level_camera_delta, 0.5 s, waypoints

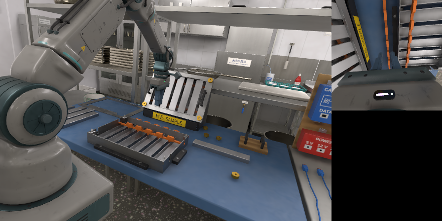R -7 259 864, 1 100 1, -44 1 -90, 22. Base. Camera 1221, 3 32 95, 99 -11 0

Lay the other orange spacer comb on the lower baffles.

R500616498500500500500 B500500500
